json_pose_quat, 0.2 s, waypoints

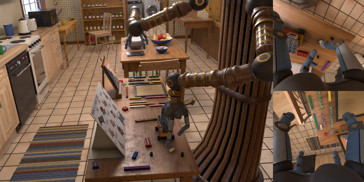R 259 -852 1074, 0 0 -100, 98 18 0, 195, tips 0 -110 179, 109 0 179, 0 109 179, -109 0 179. L 528 205 863, 0 0 -100, -72 69 0, 27, tips 0 25 178, 141 0 162, 0 -21 177, -142 0 161. Base. Camera 1150 1199 1598, -36 -85 -39, -91 41 -4
{"right": {"position": [0.259, -0.852, 1.074], "rotation": [0.000, 0.642, 0.767, -0.001], "gripper": 0.195, "thumb": [0.000, -0.110, 0.179], "index": [0.109, 0.000, 0.179], "middle": [0.000, 0.109, 0.179], "ring": [-0.109, 0.000, 0.179]}, "left": {"position": [0.528, 0.205, 0.863], "rotation": [0.000, 0.393, -0.920, -0.001], "gripper": 0.027, "thumb": [0.000, 0.025, 0.178], "index": [0.141, 0.000, 0.162], "middle": [0.000, -0.021, 0.177], "ring": [-0.142, 0.000, 0.161]}, "base": [0.000, 0.000, 0.000]}

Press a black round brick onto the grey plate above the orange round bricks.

{"left": {"position": [0.529, 0.212, 0.858], "rotation": [0.001, 0.377, -0.926, -0.001], "gripper": 0.029, "thumb": [0.000, 0.024, 0.179], "index": [0.146, 0.000, 0.157], "middle": [0.000, -0.025, 0.178], "ring": [-0.146, 0.000, 0.157]}}
